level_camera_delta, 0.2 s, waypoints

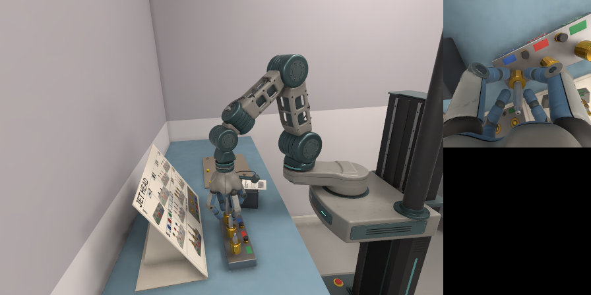R -9 493 693, 0 100 0, -89 0 -46, 42, tips 0 -30 157, 30 0 158, 0 30 158, -31 0 157. Base. Camera 568, -2 35 94, 100 6 0

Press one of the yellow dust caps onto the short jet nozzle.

R499472500500499500499t500500500i500500500m500502500r500500500 B500500499
